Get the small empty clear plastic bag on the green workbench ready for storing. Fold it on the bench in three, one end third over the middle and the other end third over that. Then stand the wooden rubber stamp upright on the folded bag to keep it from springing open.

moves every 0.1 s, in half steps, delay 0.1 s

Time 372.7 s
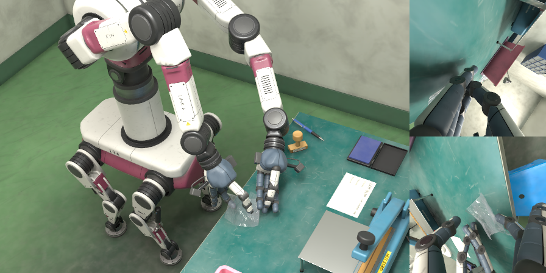C544 R492804496541585468445552565064t500458645i523600632m500540647r477602629e452682543 L513805498483541410536418456000t500482642i523491655m500468658r477491655e505751622

Lt500488490
Lt500490491m500513498
Lt500490490
Lt500492492m500512499
Lt500491491
Lm500517498
Lt500492492m500513500
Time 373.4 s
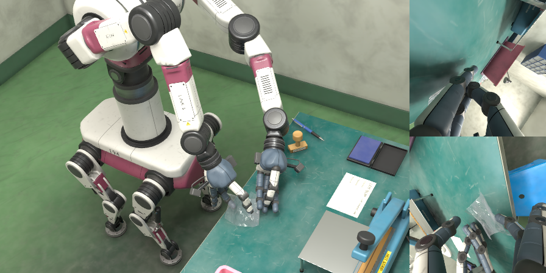C544 R492804496541585468445552565064t500458645i523600632m500540647r477602629e452682543 L512805498483541410536418456000t500477637i523491655m500469656r477491655e505751622

hold
Lt500490490
Lt500490490m500514499
Lt500492492m500513499
Lt500490491
Lm500513498
hold
Lt500491493m500513498
Lt500490492m500515498
L500502500t500492493m500512499
L500504502t500490491m500511500
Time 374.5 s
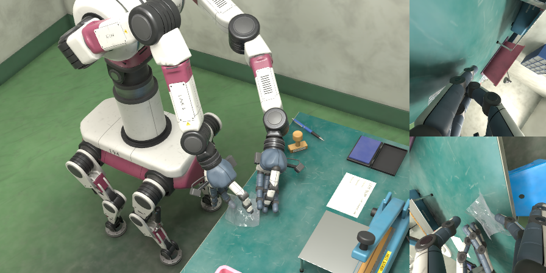C544 R492804496541585468445552565064t500458645i523600632m500540647r477602629e452682543 L512805498483541410536418456000t500478638i523491655m500470656r477491655e505751622

L500506502t500492492m500515499
Lt500490491m500512500
L500502500m500514499
Lt500492493m500513499
